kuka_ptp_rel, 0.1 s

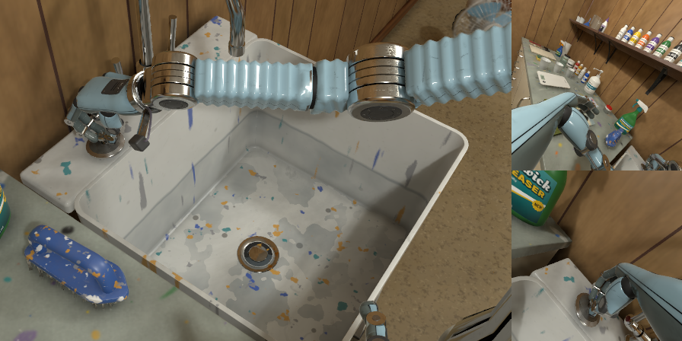R joints 46 30 2 44 -3 -54 33, 683 -465 344, -10 -5 -99, 81 -59 -5, 12, tips 16 73 126, 25 102 128, 6 101 127, -11 95 123, -28 98 106. L joints 13 13 0 139 33 -76 77, 480 54 586, 13 -94 -32, -97 -19 15, 108, tips 16 -23 126, 25 -155 127, 7 -155 127, -11 -156 122, -28 -156 103. Torso joints 470. Camera 611 281 1141, -17 -61 -77, -98 19 6

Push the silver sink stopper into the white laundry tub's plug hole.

R: PTP_REL {A1 -1.85, A2 -0.17, A3 0.14, A4 4.83, A5 -0.01, A6 -3.04, A7 0.18}
R: GRIP(0.0)
R: SET_index({index_x 0.0, index_y -1.1, index_z -0.7})
